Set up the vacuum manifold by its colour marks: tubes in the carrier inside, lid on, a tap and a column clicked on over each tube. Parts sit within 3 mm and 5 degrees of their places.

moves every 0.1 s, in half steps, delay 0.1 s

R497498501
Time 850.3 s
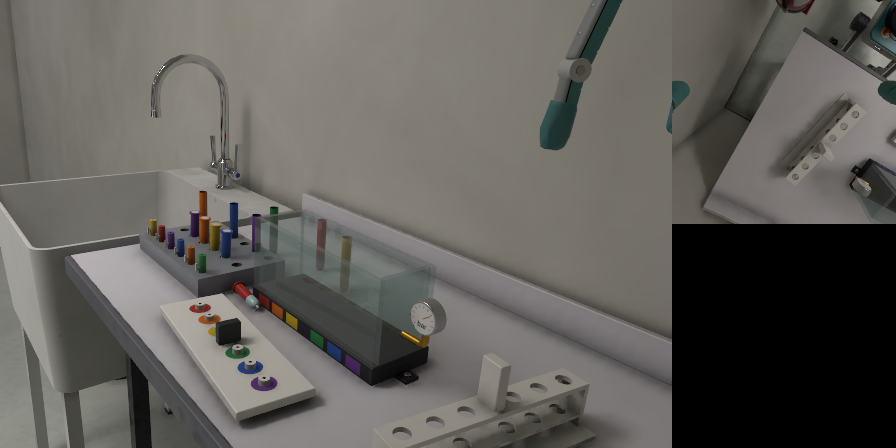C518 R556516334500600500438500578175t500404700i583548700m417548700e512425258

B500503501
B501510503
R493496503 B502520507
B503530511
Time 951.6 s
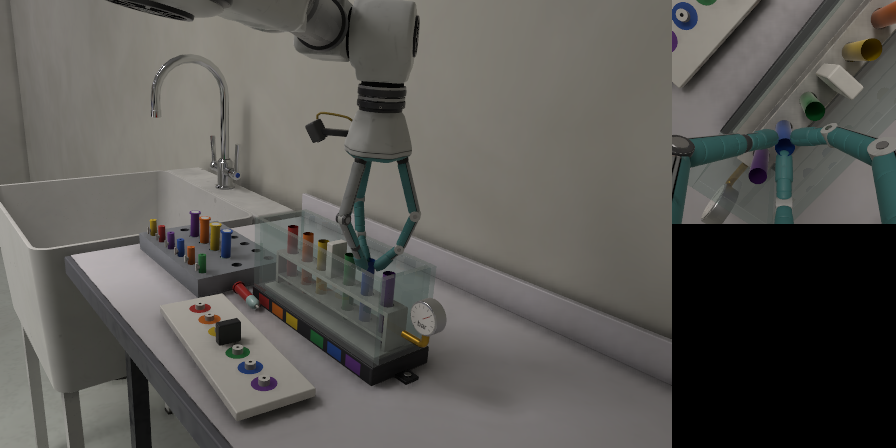C518 R515575428501600503567498574012t500488699i511507699m490506699e471489346

hold
hold
R496498498
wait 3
R499498499501500499500
R499500499t500505499i491497497
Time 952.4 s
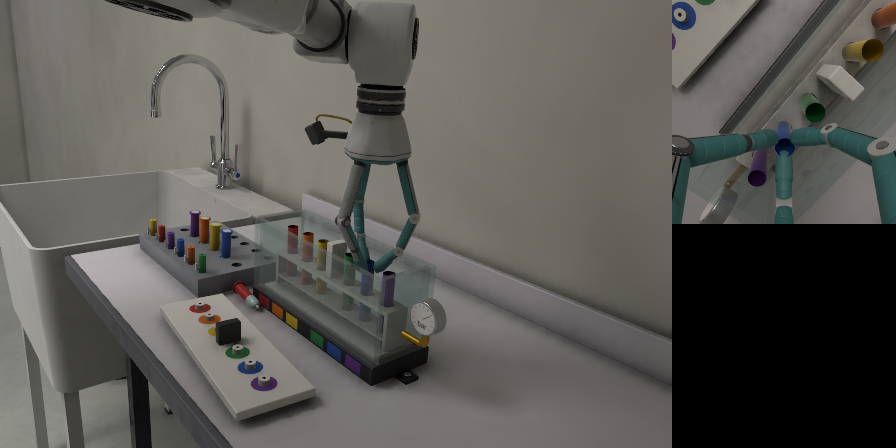C518 R515576428501600503567498574012t500488699i511507699m490506699e471489346

hold
R497502500
R497502500
Rt500504499i494496498m506497498
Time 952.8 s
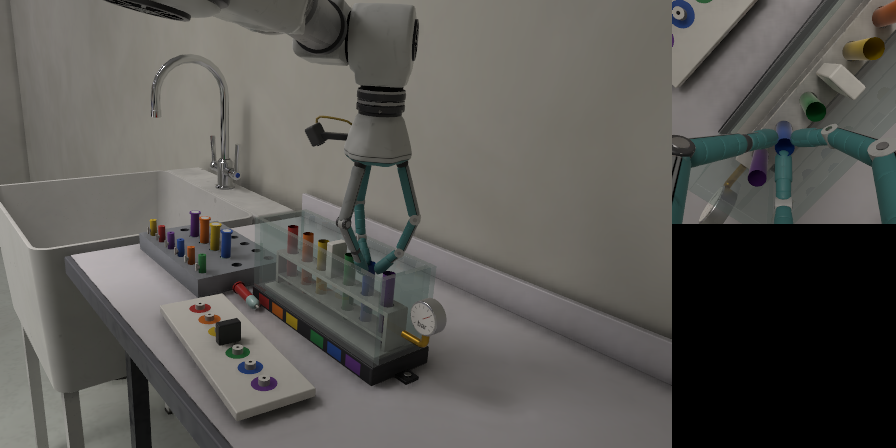C518 R516576428501600503567497574012t500488699i511507699m489506699e470489346

Rt500501499i498499499m502499499
Rt500499500i501500500m499500500
Rt500499500i501501500m499501500
Rt500498500i502501500m499501500
Rt500497500i502501500m498501500
Rt500497500i502501500m498501500
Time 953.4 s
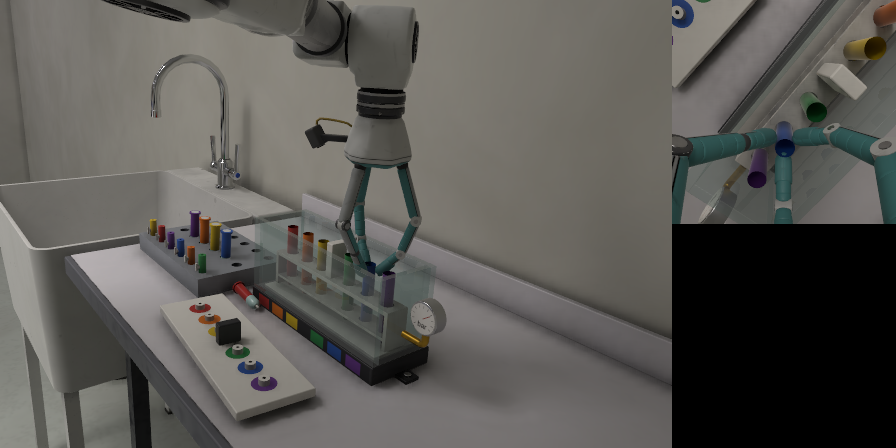C518 R516577428501600503567497574016t500485699i513508699m488507699e470489346

Rt500498500m497502500
Ri502500500
R497492500t500499500
R497486500
R497474500
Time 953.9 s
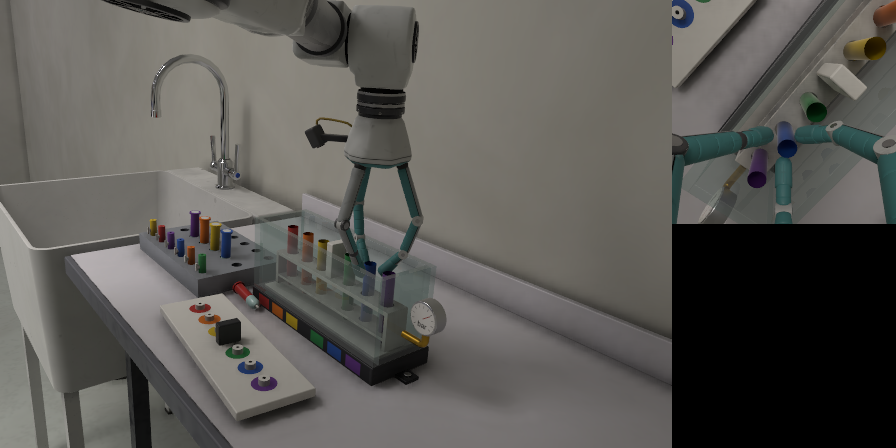C518 R516576428501600503567497574022t500483699i515509699m484509699e470489346

R494462500
R493444501500502500500
R483432502500506500500t500497500i503502500m497502500
R454434503499514501500t500496500
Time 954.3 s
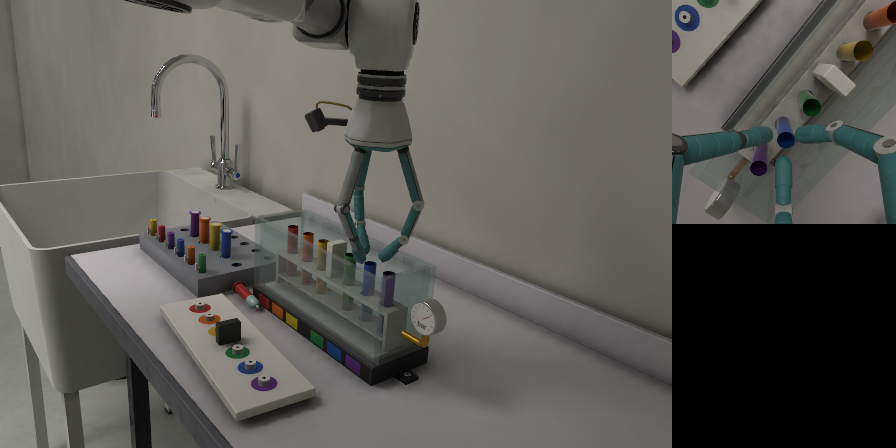C518 R515570428501600504568497574023t500482699i515509699m484509699e470488345

R422450500496522501500
R391478492496524501500
R373500484496524501500
R365524478497520503500
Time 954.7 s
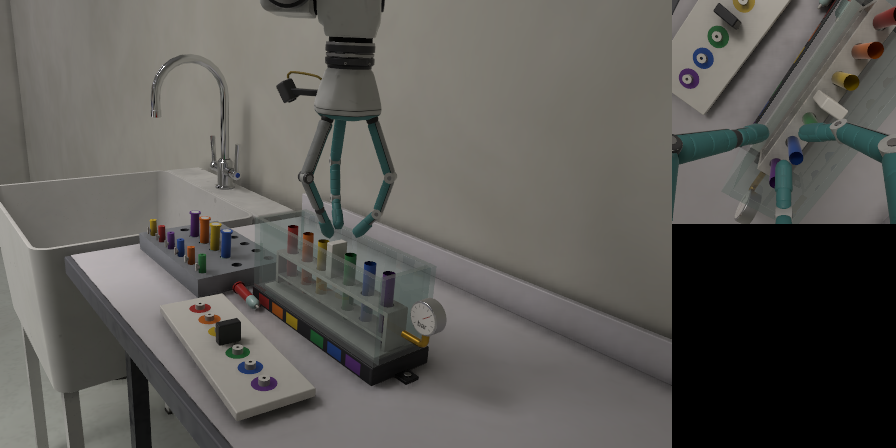C518 R503563428501600502576498565030t500478699i518511699m481511699e469485341

R366540472497518503500
R371558473499516501500
R381572472499514501500
R398590476500510503500
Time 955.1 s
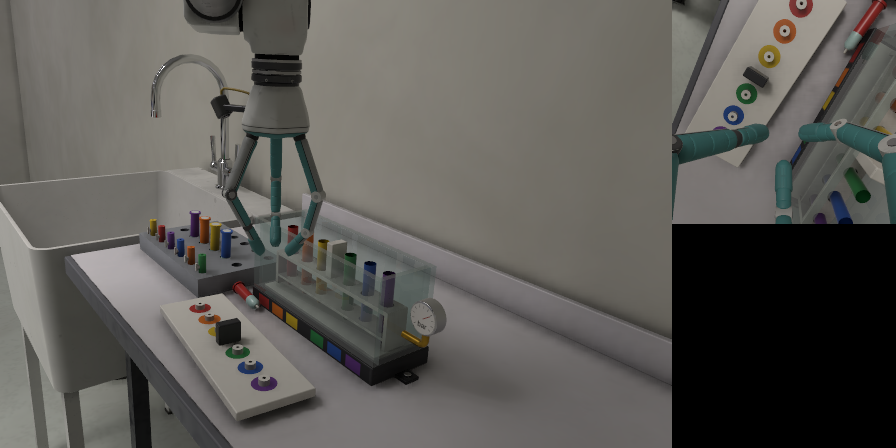C518 R481570423501600500582499557030t500478699i518511699m481511699e466483335

R419600481500508503500
R446592487
R469574493
R486544496
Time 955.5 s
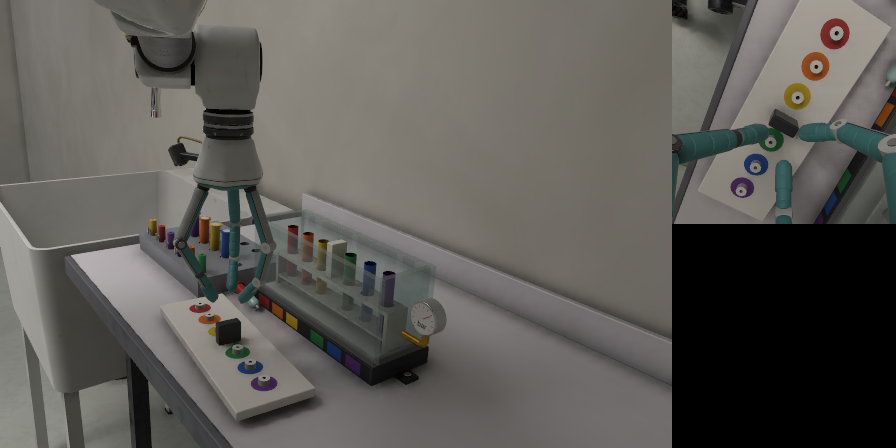C518 R469585420500600500584500554030t500478699i518511699m481511699e465485333

hold
hold
hold
hold
R501468501500498500500
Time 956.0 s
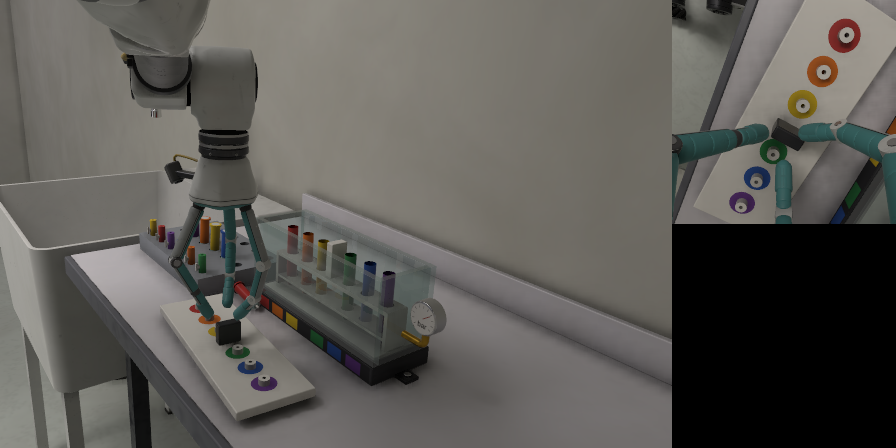C518 R468590420500600500585500553030t500478699i518511699m481511699e465487334

R508436503500494500500
R532408509500482500500
R553400514500470500500t500502500i498499500m502499500
R571410520500458500500t500504500i496498500m504498500
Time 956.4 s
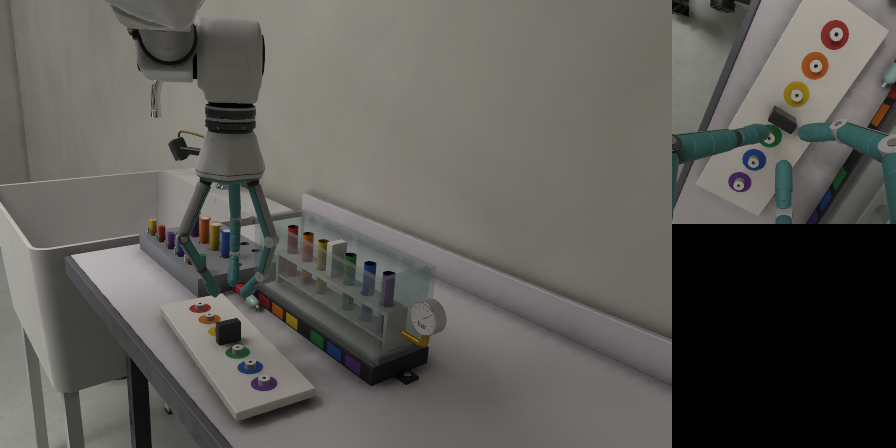C518 R471581421500600500581500558030t500478699i518511699m481510699e465484333

R580426520500454500500t500504500
R580442520499450499500t500503499i496497499m505497499
R578454519499450499500t500501500i500499500m501500500
R574464517499450499500t500503500i496498499m504498499
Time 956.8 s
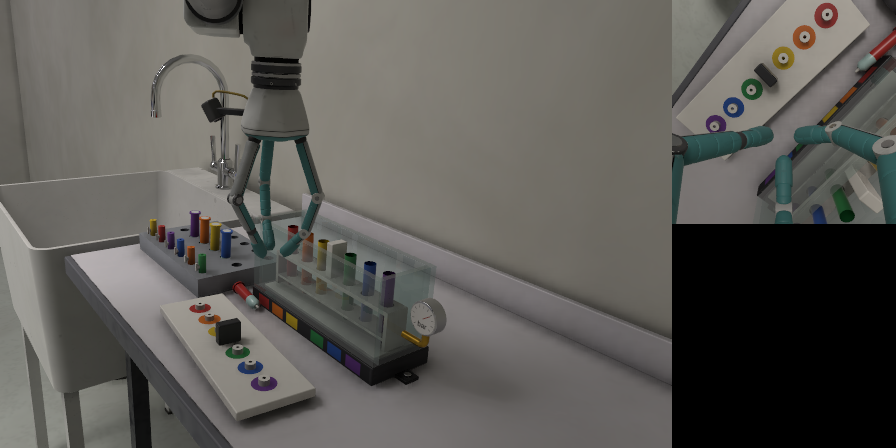C518 R485569424500600500563500577019t500483699i514508699m486508699e466483334

R570470515500450500500t500500501i501501501m499501501e513502523
R563476514500450500500
R562478512500450500500
R557484510500450497500
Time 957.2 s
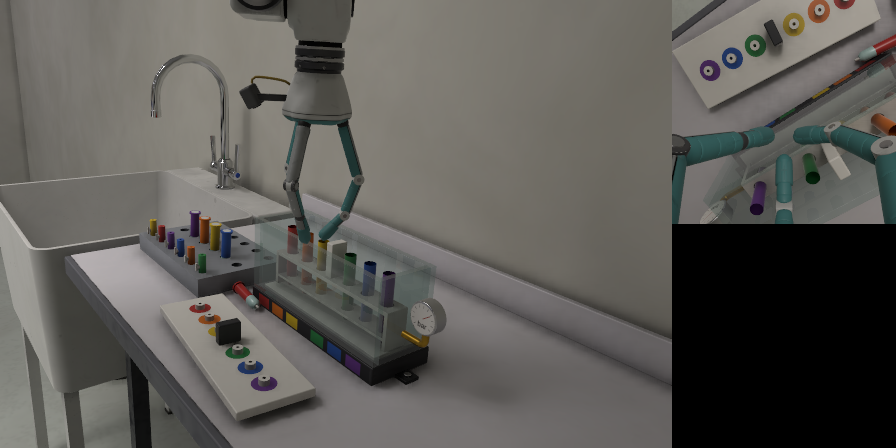C518 R495565426499600500542500591019t500484699i514508699m486508700e468484339

R553488509500450497500
R549492507500450497500
R545494505500450500500
R544500504500450500500
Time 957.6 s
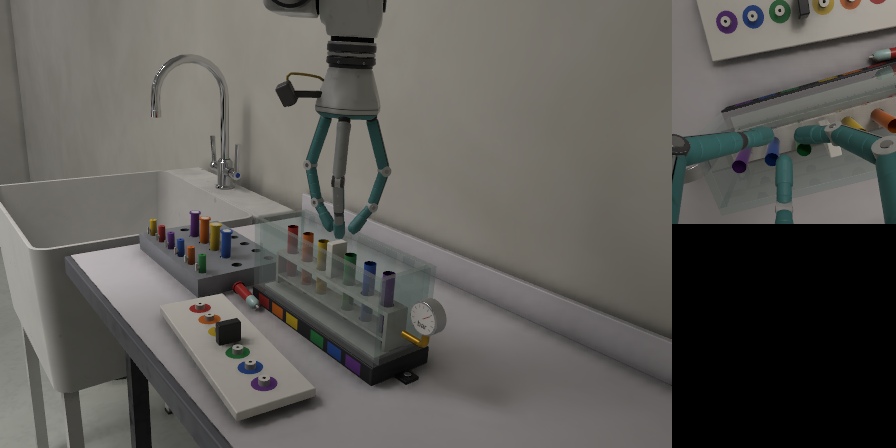C518 R506563428500600500510500599020t500483700i515509700m486508700e470485343

R538506504500450500500
R534514502500452497500
R527522500500456497500
R520530498501464499500
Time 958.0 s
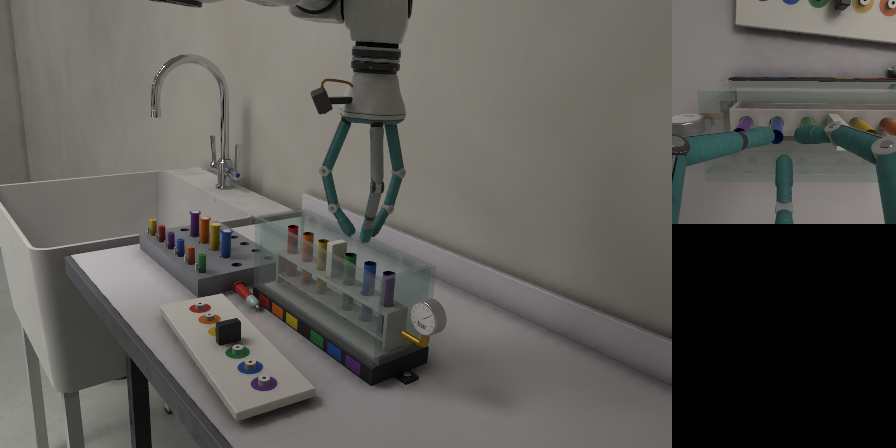C518 R513565429500600500482500598020t500483700i515509700m486508700e471487346

R511534498500474500500
R504526499
hold
hold
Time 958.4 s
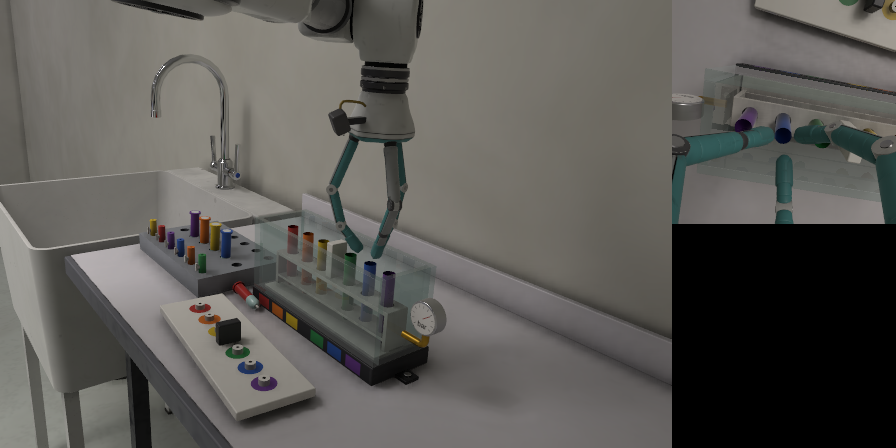C518 R516570429500600500468500595020t500483700i515509700m486508700e471489348

hold
hold
R499504499
R499512499
R497520500
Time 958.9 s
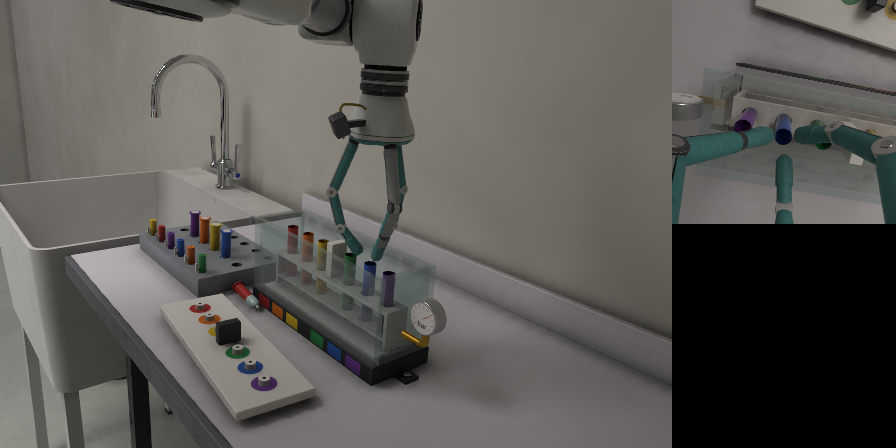C518 R516571429500600500468500595020t500483700i515509700m486508700e471489348

R497524500
R497522500
R496520498
hold
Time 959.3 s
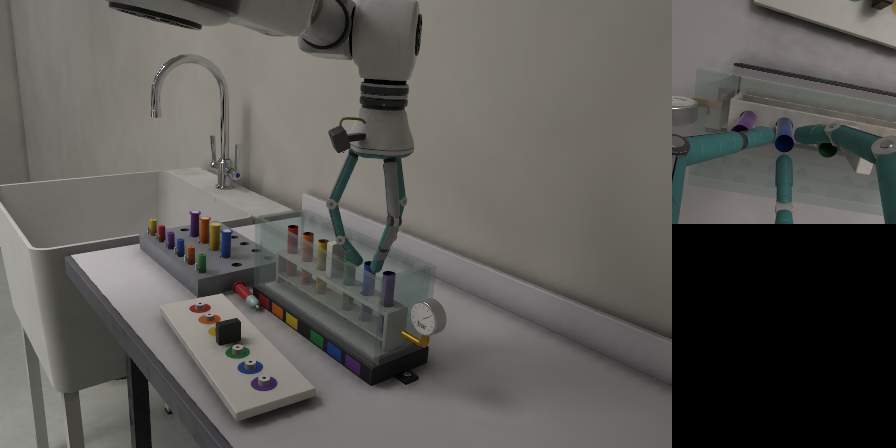C518 R516575429500600500468500595020t500483700i515509700m486508700e471490348

R496504501m499500500
hold
Rt500503500i497498500m502499500
Rt500505500i495497500m503498500
Rt500505500m503498501
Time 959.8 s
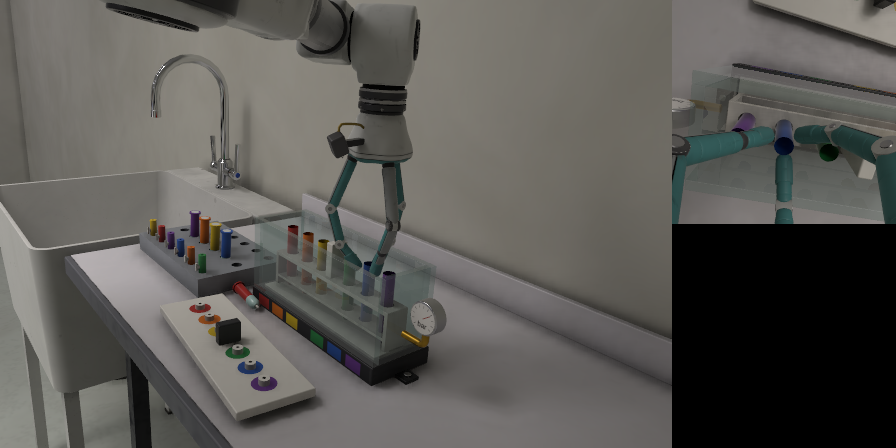C518 R516576429500600500468500595018t500484700i514508700m488507699e471490348

Rt500501500i499499500m499500501
Rt500504498i494496497m504497498
Rt500506497i492495496m508496496
Rt500505498i494496497m506497497
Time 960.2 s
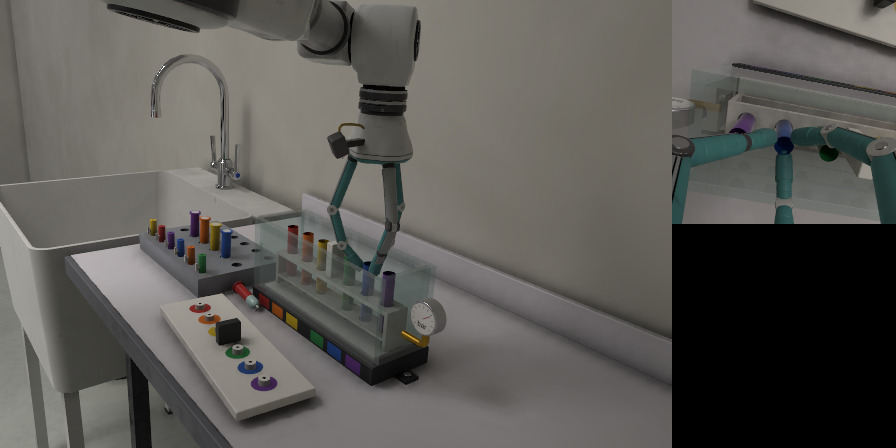C518 R516576429500600500468500595012t500487699i511507700m490506699e471490349

R497492500
R496488498
R495486497
hold
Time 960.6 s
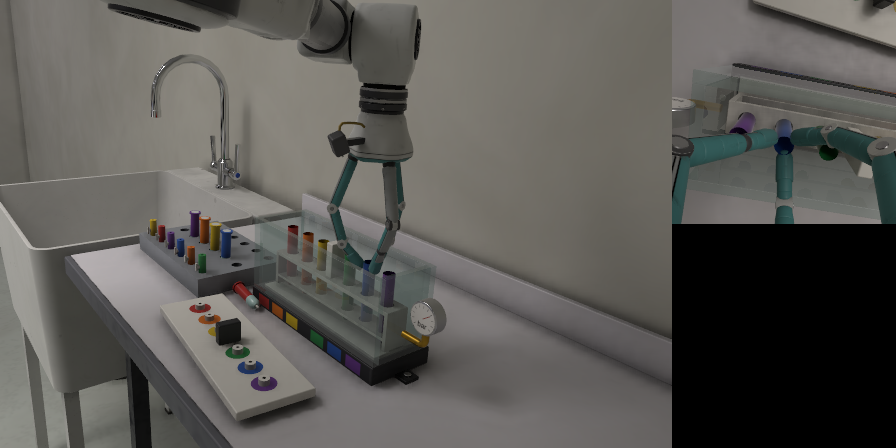C518 R516576429500600500468500595012t500487699i511507699m490506699e471490348

R495492497
hold
R496496498
hold
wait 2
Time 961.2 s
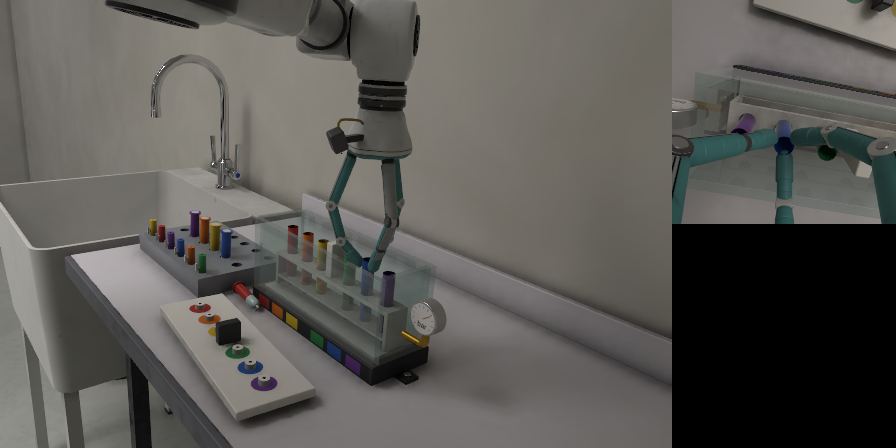C518 R515575428500600500468500595012t500487699i511507699m490506699e471490348

R499498501
R499498501499498501500
R499500501
R499502501
R497502500499500501500
R497500500
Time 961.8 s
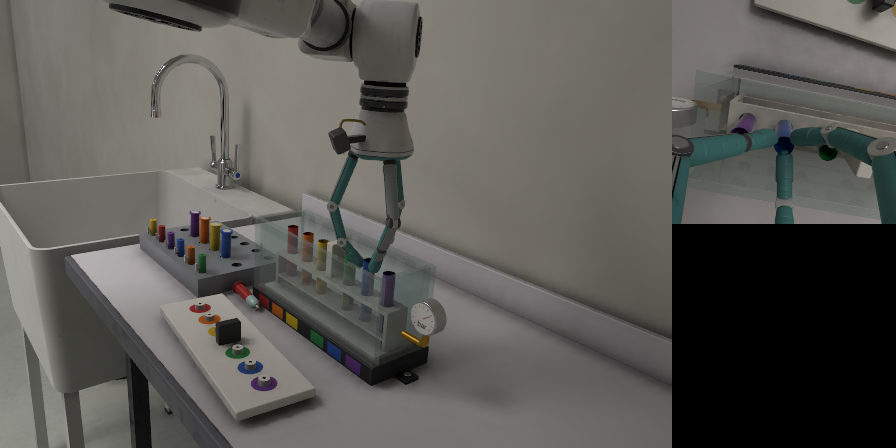C518 R516575428499600499467500595012t500487699i511507699m490506699e471490349

hold
hold
R497498503
R497498503499500501500e503494506
